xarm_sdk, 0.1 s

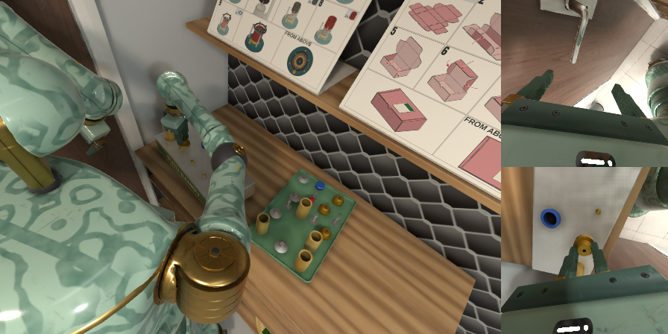R 525 77 135, 0 -1 -100, -100 1 0, 26. L 310 251 283, 2 67 -74, -25 -72 -65, 110. Base. Camera -32 -308 772, 63 15 -76, 32 -94 8
right.set_servo_cartesian([524.6, 76.6, 135.0, 179.9, -0.5, -90.8])
right.set_gripper_position(202)
left.set_servo_cartesian([309.8, 250.9, 282.8, -138.7, 8.7, -11.8])
left.set_gripper_position(850)
base.move(0.0, 0.0, 0.0)

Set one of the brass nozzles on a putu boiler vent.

right.set_servo_cartesian([524.8, 83.9, 131.5, 179.9, -0.5, -90.8])
right.set_gripper_position(1)
left.set_servo_cartesian([309.6, 250.7, 282.9, -138.7, 8.7, -11.8])
